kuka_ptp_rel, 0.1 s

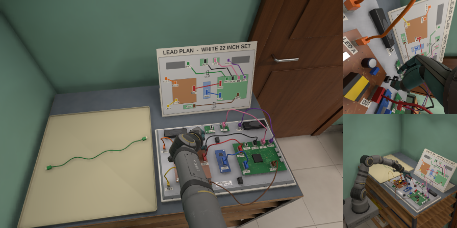R joints -33 30 -27 96 -44 36 41, 573 -17 917, -7 -52 -85, 99 -14 0, 15, tips 12 20 105, 13 58 105, 5 37 62. Torso joints 486. Base. Camera 229 149 1601, 58 -7 -81, -12 -99 0

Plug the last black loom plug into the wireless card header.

PTP_REL {A1 0.03, A2 0.29, A3 -0.52, A4 1.51, A5 -1.10, A6 -2.35, A7 0.72}
GRIP(14.9)
